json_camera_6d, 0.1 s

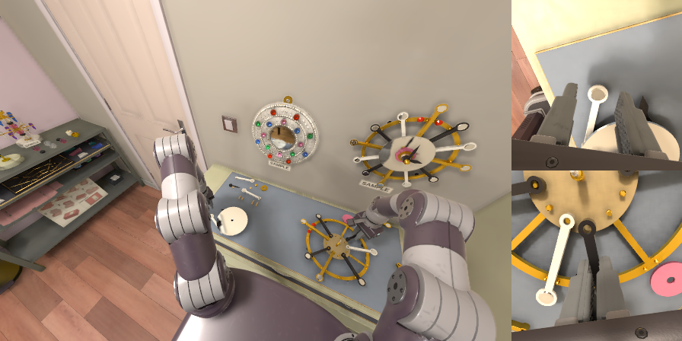R 449 288 757, -2 72 70, -32 -67 67, 9. L -246 190 850, 0 71 70, 77 -45 45, 42. Base. Camera 1610, 0 -71 -71
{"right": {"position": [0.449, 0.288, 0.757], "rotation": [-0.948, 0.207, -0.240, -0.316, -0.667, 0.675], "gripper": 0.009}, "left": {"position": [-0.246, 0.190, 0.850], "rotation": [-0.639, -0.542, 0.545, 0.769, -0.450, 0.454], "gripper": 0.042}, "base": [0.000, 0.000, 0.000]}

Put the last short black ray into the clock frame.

{"right": {"position": [0.449, 0.296, 0.765], "rotation": [-0.951, 0.202, -0.234, -0.308, -0.668, 0.677], "gripper": 0.000}, "left": {"position": [-0.237, 0.206, 0.857], "rotation": [-0.640, -0.542, 0.546, 0.769, -0.450, 0.455], "gripper": 0.042}, "base": [0.000, 0.000, 0.000]}
